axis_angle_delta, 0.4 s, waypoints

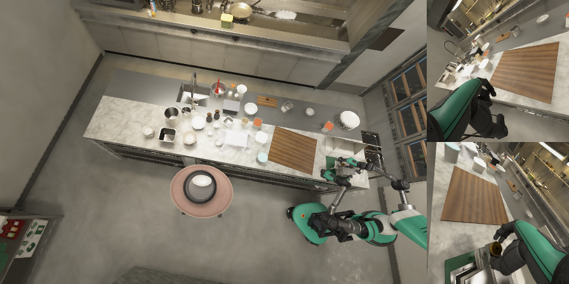R 565 35 231, -1 0 -100, 87 48 0, 38, tips 12 20 124, 24 73 125, 6 73 125, -10 41 58, -22 41 52. L 465 358 330, 0 1 -100, -92 -39 0, 26, tips 16 -18 106, 17 -76 107, 6 -43 74, -10 -40 66, -21 -39 59. Base. Camera 292 1489 1925, 36 -9 -93, -13 -99 5

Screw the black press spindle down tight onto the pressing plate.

right position: 0.0 -0.1 1.0; gripper: 4.2; thumb: 0.2 -0.2 0.1; index: -0.1 0.3 0.1; middle: 0.0 0.2 0.0; ring: 0.0 0.0 0.7; little: 0.1 -0.1 0.5
left position: 0.0 0.0 0.0; gripper: 2.7; thumb: 0.0 0.0 0.1; index: 0.0 0.0 0.1; middle: 0.0 0.0 0.0; ring: 0.0 0.0 -0.1; little: 0.1 0.0 -0.1
base: 0.0 0.0 0.0
